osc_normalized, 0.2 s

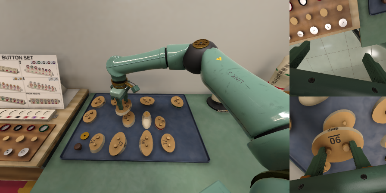R 576 -86 117, 1 1 -100, -76 65 0, 49. L 518 386 261, 0 0 -100, -78 -62 0, 110. Base. Camera 168 -33 521, 69 -29 -67, -39 -92 0

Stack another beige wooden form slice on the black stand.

[-0.073, -0.334, 0.058, -0.004, 0.001, -0.185, 0.30, 0.000, 0.000, 0.000, 0.000, 0.000, 0.000, -1.00, 0.000, 0.000, 0.000]
